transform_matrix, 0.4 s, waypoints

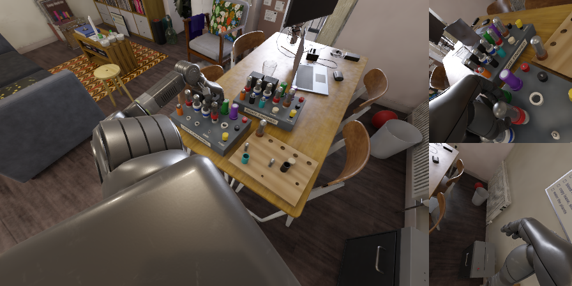R 553 -227 1336, 0 0 -100, 100 0 0, 96, tips 15 -12 123, 21 106 124, 4 106 125, -13 107 122, -28 104 102. L 348 569 909, 0 0 -100, -100 0 0, 23, tips 16 -28 124, 24 -66 125, 6 -66 125, -10 -43 56, -22 -42 51. Base. Head 58 54. Camera 31 63 1451, 31 49 -82, 85 -53 0
right matrix: 0.001 1.000 0.000 0.553 1.000 -0.001 -0.003 -0.227 -0.003 0.000 -1.000 1.336; gripper: 0.096; thumb: 0.015 -0.012 0.123; index: 0.021 0.106 0.124; middle: 0.004 0.106 0.125; ring: -0.013 0.107 0.122; little: -0.028 0.104 0.102
left matrix: -0.001 -1.000 -0.001 0.348 -1.000 0.001 0.003 0.569 -0.003 0.001 -1.000 0.909; gripper: 0.023; thumb: 0.016 -0.028 0.124; index: 0.024 -0.066 0.125; middle: 0.006 -0.066 0.125; ring: -0.010 -0.043 0.056; little: -0.022 -0.042 0.051
base: 0.000 0.000 0.000
head: 1.008 0.950

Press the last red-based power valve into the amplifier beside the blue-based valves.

right matrix: 0.001 1.000 0.000 0.553 1.000 -0.001 -0.002 -0.228 -0.002 0.000 -1.000 1.336
left matrix: -0.001 -1.000 -0.001 0.349 -1.000 0.001 0.003 0.567 -0.003 0.001 -1.000 0.908; gripper: 0.008; thumb: 0.018 -0.051 0.116; index: 0.022 -0.054 0.121; middle: 0.006 -0.056 0.121; ring: -0.011 -0.043 0.056; little: -0.021 -0.041 0.052
